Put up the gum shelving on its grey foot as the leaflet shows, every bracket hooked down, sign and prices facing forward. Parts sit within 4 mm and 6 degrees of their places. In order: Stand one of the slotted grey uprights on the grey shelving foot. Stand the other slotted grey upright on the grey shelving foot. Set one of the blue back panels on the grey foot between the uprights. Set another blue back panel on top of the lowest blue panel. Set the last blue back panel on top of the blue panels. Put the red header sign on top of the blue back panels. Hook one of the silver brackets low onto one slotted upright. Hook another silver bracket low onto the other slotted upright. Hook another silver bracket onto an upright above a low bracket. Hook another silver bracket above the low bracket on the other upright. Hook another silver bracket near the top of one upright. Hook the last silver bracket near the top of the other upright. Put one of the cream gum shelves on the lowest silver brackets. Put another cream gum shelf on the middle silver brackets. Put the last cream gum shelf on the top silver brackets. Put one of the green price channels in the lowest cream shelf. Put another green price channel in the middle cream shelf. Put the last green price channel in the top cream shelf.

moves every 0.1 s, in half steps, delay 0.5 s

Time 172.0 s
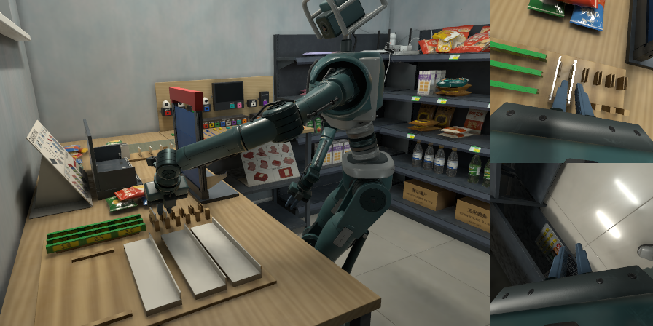C517 R551689659453584527587550495017e608586681 L439614488474581552589499546015e525545458

hold
hold
hold
hold
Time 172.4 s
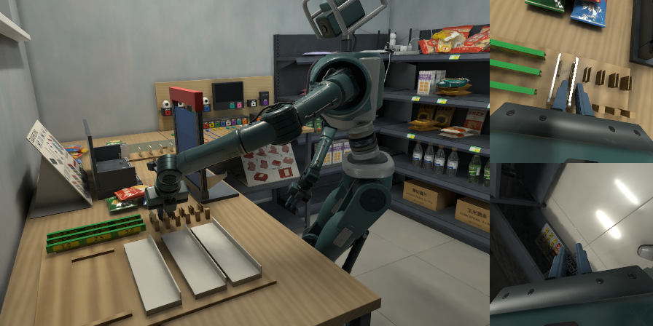C517 R551689659453584527587550495017e608586681 L439616488474581552589499546015e524547459

hold
hold
L502500501
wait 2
L502460501
L506420502
L524406512499500496500e523450472
